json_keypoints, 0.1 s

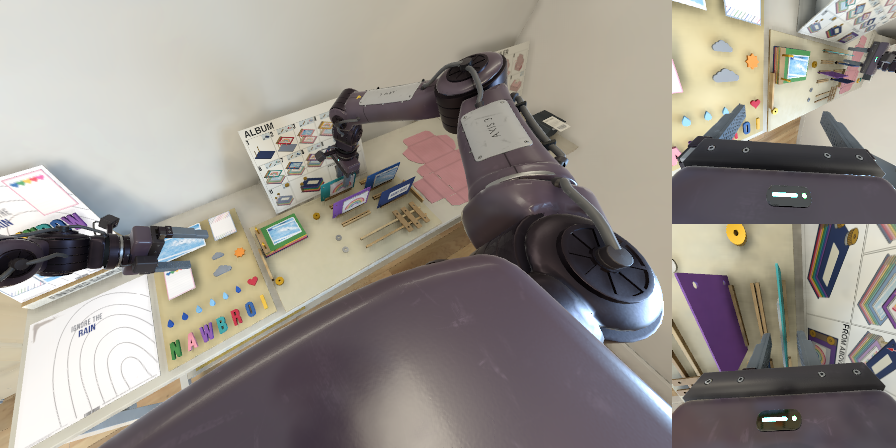R 592 -348 95, 8 0 -100, 100 -1 8, 36. L 499 146 196, -1 -71 -71, -1 -71 71, 110. Base. Head -31 58. Camera 117 -35 700, 45 -27 -85, -51 -86 0
{"right": {"points": [583.2, -348.4, 214.9, 564.6, -348.0, 93.1, 620.4, -348.6, 97.4]}, "left": {"points": [500.8, 230.5, 280.7, 499.0, 99.8, 241.7, 499.7, 191.5, 150.0]}, "base": [0.0, 0.0, 0.000], "head": [-0.537, 1.012]}

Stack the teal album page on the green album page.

{"right": {"points": [582.4, -348.3, 215.6, 581.8, -348.1, 95.2, 601.7, -348.3, 96.7]}, "left": {"points": [500.2, 230.8, 280.8, 498.4, 100.0, 242.1, 499.2, 191.5, 150.2]}, "base": [0.2, 0.0, 0.000]}
